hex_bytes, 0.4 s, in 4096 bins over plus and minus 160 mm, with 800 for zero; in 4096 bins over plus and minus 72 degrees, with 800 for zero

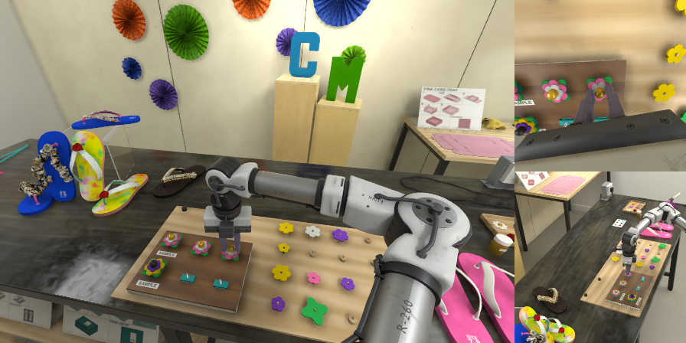R -70 491 416, 0 100 0, 100 0 0, 23. Base. Camera 555, 0 53 85, 100 0 0

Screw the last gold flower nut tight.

8027F58097FD802264CA5800800800
